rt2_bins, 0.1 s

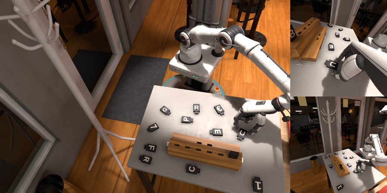R 471 514 874, 34 -1 -94, 0 -100 1, 27, tips 21 33 177, 21 102 178, 9 62 105, -14 57 94, -30 56 84. Base. Camera 1116 496 1900, -44 -42 -79, -56 82 -13

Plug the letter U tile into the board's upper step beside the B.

0 128 128 127 128 128 128 213 128 128 128 128 128 128 128 128 128 128 128 128 128 128 128 128 128 128
